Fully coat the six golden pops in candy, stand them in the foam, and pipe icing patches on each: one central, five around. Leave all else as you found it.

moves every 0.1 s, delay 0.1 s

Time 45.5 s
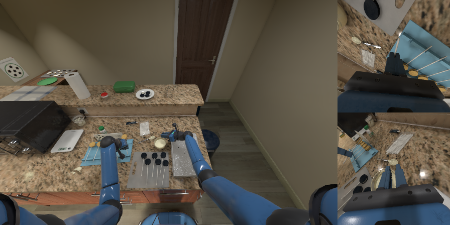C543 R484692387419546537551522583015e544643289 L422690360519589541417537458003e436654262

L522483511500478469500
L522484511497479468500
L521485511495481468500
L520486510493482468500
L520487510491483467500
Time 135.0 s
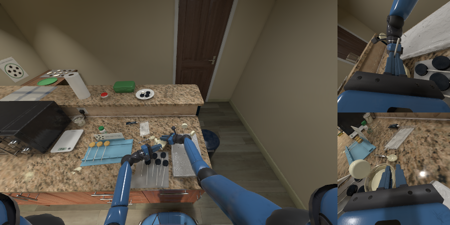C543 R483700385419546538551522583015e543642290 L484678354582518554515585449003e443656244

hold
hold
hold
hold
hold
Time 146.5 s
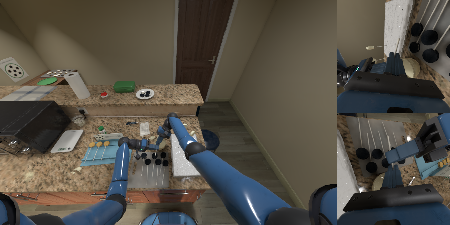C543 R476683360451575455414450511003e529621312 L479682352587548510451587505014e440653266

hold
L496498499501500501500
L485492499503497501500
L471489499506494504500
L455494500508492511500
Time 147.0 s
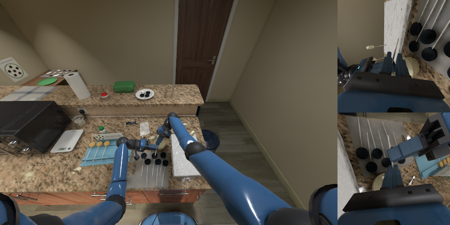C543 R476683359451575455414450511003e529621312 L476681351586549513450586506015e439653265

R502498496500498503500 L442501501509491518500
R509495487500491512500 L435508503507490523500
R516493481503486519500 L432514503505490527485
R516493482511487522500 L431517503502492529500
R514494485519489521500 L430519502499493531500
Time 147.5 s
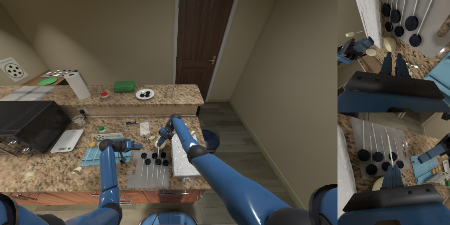C543 R481681354444566451425434497003e536630305 L441684353557574535419559505015e437654259

R513494486524490519500 L429519502497494532500
R512494487527491517500 L429518501495495531500
R513495485528489516500 L429518500492495530500
R516495483529487516500 L429517500490496528500
R518494482530485517500 L430516500489497526500
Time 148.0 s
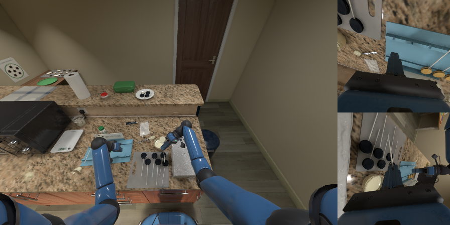C543 R488678346430565470455427448003e544647283 L403694354505595530400507494000e432652266

R519494481530484516500 L434515499490498522515
R519494480530484514500 L445513499491498517500
R520494478530484513500 L459509499494498512500
R522495476531484512500 L478504500497499506500
R524497474530485512500
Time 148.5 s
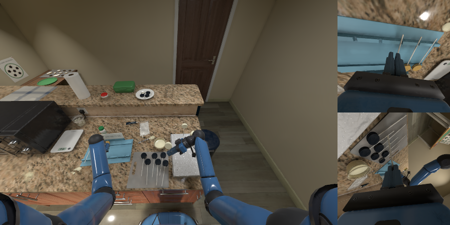C543 R499675335420557483493464407003e550654263 L374701353474595515403475491015e426649274

R526502472527487511500
R524508475522490508500
R514515484511494505500
R505518493502496502500 L500500500
R501512498
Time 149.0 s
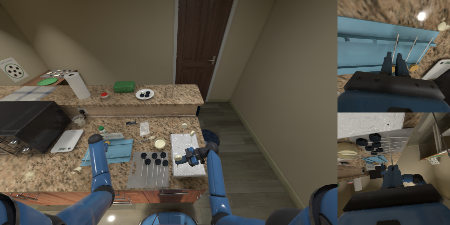C543 R510678324414550489513501401003e551656251 L373700354474595515404475492015e426649275

hold
hold
hold
hold
hold
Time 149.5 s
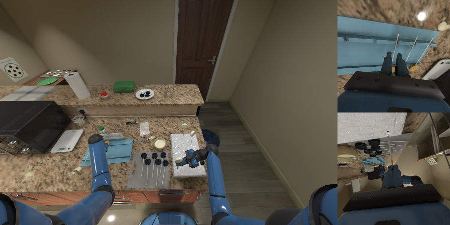C543 R510681323414550487515501401003e552656250 L373701353474595515404475492015e426649274

hold
hold
hold
hold
hold
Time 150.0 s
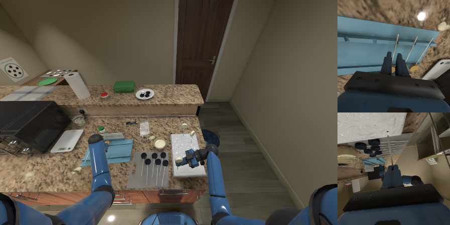C543 R510681323414550487515501401003e552656251 L373701353474595515404475492015e426649274

hold
R501503500499500500500
R501506500
R500505500
R499504500500500499500
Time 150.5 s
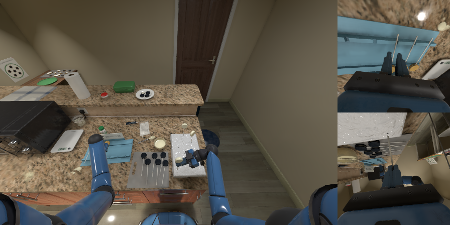C543 R510682323414550487515500401003e552656251 L373701354474595515404475492015e426649274

hold
R499501500
R499501500
R499502500
R499502500
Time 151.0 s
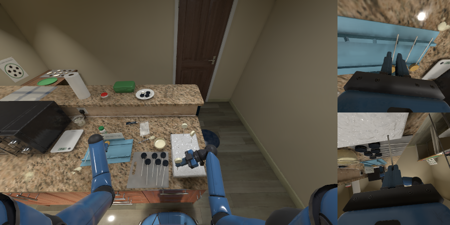C543 R510684323415551487515500401003e552656251 L373701354474595515404475492015e426649274

R500503500
R500505500
R500506500
hold
hold
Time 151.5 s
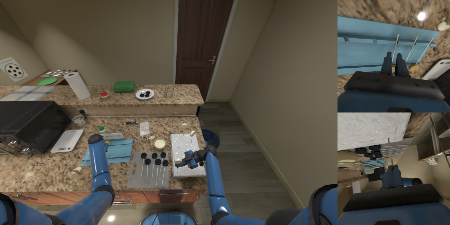C543 R510686323415551487515500401003e552656251 L373701353474595515404475492015e426649274

hold
R500500499
hold
hold
hold
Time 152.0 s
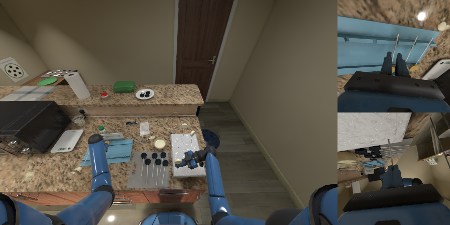C543 R510686323415551487515500401003e552656251 L373701353474595515404475492015e426649274

hold
hold
hold
hold
R500505500 L497509501
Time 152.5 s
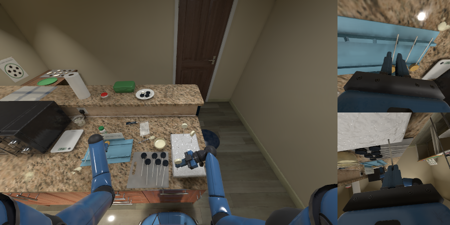C543 R510686323415551487515500401003e552656251 L373701353474595515404475492015e426649274

R500510500 L494518502
R500509502497500500500 L493520502
R500506504495500499500 L494518503
L497511502
R500501501
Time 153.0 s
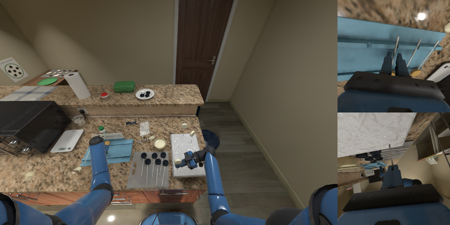C543 R510690324415551485515496401003e552656253 L371709355474595515404475492015e424647276

L500499499
R500499499500500500512 L500499499500500501491
hold
hold
hold
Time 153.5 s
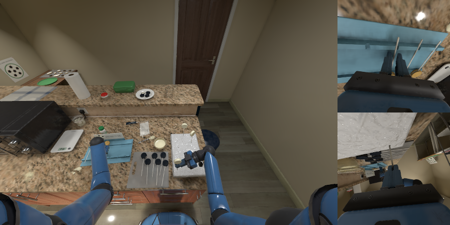C543 R509690324415551484515495401004e552656254 L370710355473595515404474492014e424647276

hold
R500500500
hold
hold
hold
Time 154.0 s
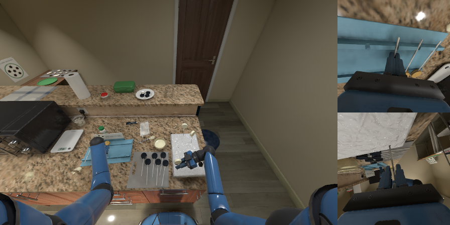C543 R510690324415551484515495401015e552656253 L370710355473595515404474492003e425647276

hold
hold
R511500503500504500500 L500491499501500500500
R521500507500509499500 L500482497503499501500
R524501517499513497500 L502474496507495501500
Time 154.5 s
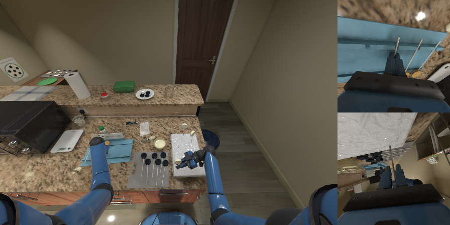C543 R513690325415551488511495401015e553656252 L370707354473595516404474491003e426648274

R519502529498517495500 L505469496511490498500
R502502542496519494500 L516468502516484492500
R483503551494519493500 L527471508521480485500
R471503554493521494500 L533477512522478480500
R467502554493523495500 L534482514520477476500
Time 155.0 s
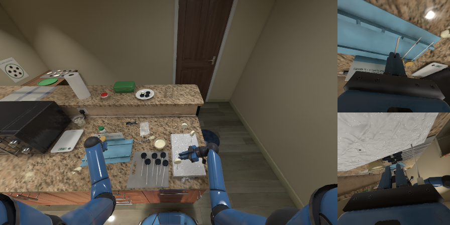C543 R515692343419558509481489402015e553655259 L377692355477592533407490464003e429652267

R465502552494524497500 L534485514517478473500
R464501550496524499500 L534487513515479471500
R464501549497523501500 L533488512513479470500
R466500547498521502500 L532490511511480469500
R471500540499516502500 L532490512508481467500
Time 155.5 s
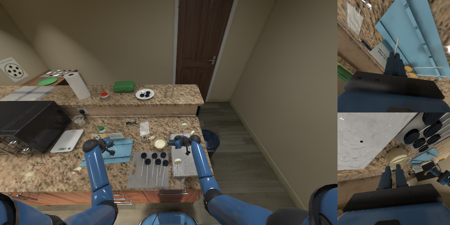C543 R495693374432563537439480424015e546650275 L398683362505581558444551434003e433654260

R477500530500511501500 L531491512506482466500
R487500516500506500500 L530492511503483466500
R496500504 L529492510501483465500
L529490509500484465500
L528490508498486465500
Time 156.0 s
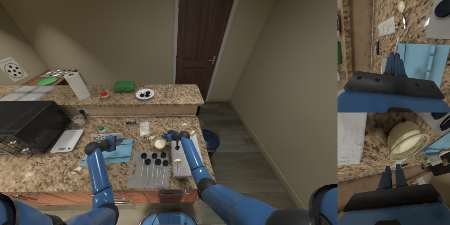C543 R487693385437563546429478433015e542648280 L414679368531565569510570429003e434654258

L528491509496487464500
L527491510494488464500
L527492509493489464500
L527492509491490464500
L528492508489492465500
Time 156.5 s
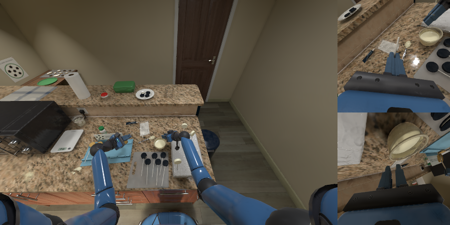C543 R487693385437563546429478433015e542648280 L428674373550546573561540432003e434654259

L528492509488493465500
L528494508486494465500
L529496508485495466500
L529498509483496467500
L529500509482497467500
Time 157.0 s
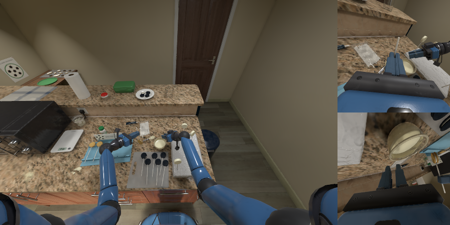C543 R487693385437563546429478433015e542648280 L445671378566524571575468441003e435654262

L529506509480497468500
L527512508478497469500
L520520506478496471500
L512524504479495476500
L506516502486497486500
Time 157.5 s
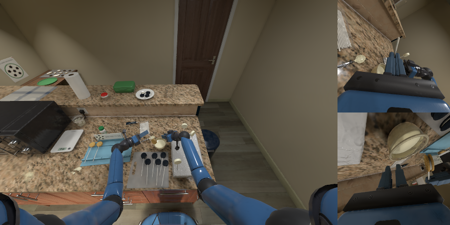C543 R487693385437563546429478433015e542648280 L458676382572512569546418467003e436653266

hold
hold
L500500499
hold
hold
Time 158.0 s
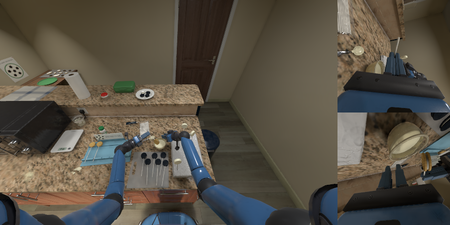C543 R487693385437563546429478433015e542648280 L460680383571512569536409478003e437652267

L500500500
hold
hold
hold
hold
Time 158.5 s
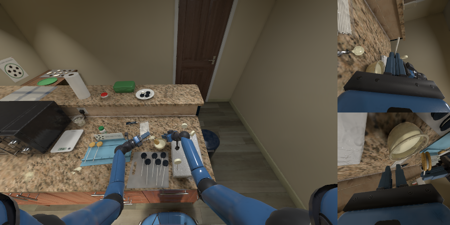C543 R487693385437563546429478433015e542648280 L460680383571512569536409478003e437652267

hold
hold
hold
R500508499
R499515498
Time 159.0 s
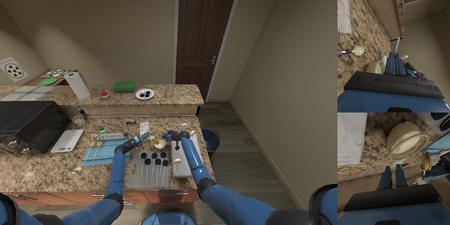C543 R487693385437563546429478433015e542648280 L460680383571512569536409478003e437652267

R498517498
R498516498
R499510498
hold
hold
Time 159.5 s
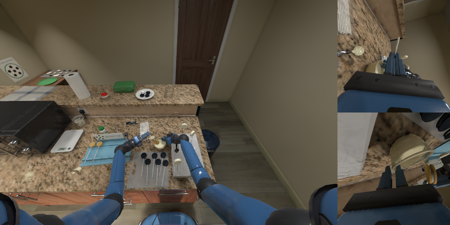C543 R486701384437563546429478433015e542647281 L460680383571512569536409478003e437652267

R500500499500500500485
hold
hold
hold
hold
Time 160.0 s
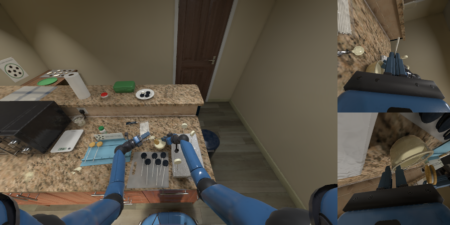C543 R486701384437563546429478433006e542648281 L460680383571512569536409478003e437652267

R500499500
hold
hold
hold
hold
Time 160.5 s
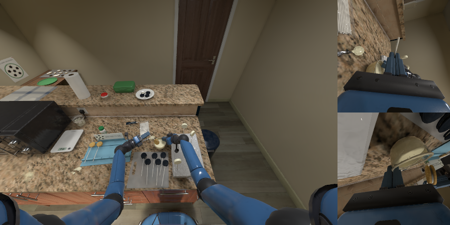C543 R486701384437563546429479433006e542648281 L460680383571512569536409478003e437652267

R500498500
hold
hold
hold
hold
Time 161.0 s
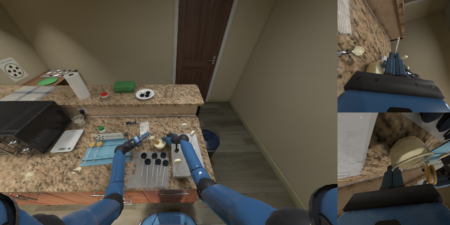C543 R486701384437563546429479433006e542648280 L460680383571512569536409478003e437652267

R499497499501500498500
R498495498502500496500
R497494497503500494500
R495493497504500491500
R494492497504500490500
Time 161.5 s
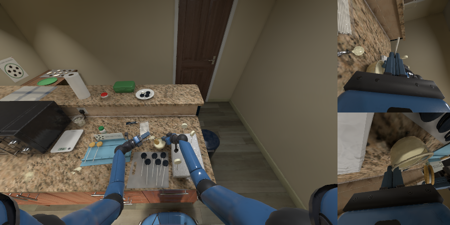C543 R485699383443566548428487432006e540648278 L460680383571512569536409478003e437652267

R494491497505500490500
R494492497505500489500
R494493496505500490500
R495494497504500492500
R496495498502500494500
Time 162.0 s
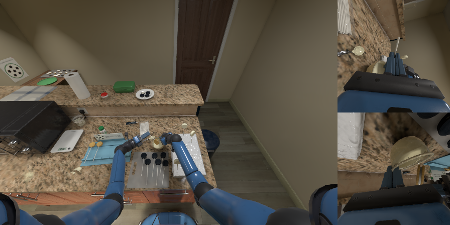C543 R482696382456572554427507432006e538649276 L460680383571512569536409478003e437652267

hold
hold
hold
hold
hold
